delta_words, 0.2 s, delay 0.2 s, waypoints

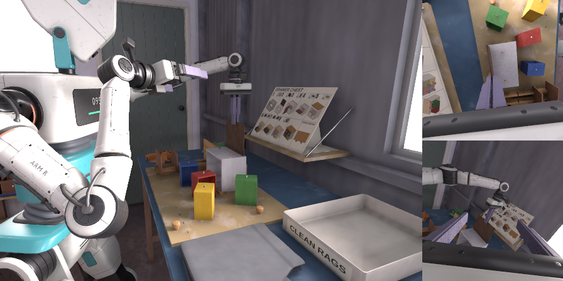R -80 -13 780, 51 7 86, 84 -28 -47, 128. L 105 154 1058, 0 100 0, -93 0 -36, 3. Base. Camera 448, 0 22 98, 100 0 0

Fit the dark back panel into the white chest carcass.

R near 1 L down 8 tipaway 0 close 3 B500500500
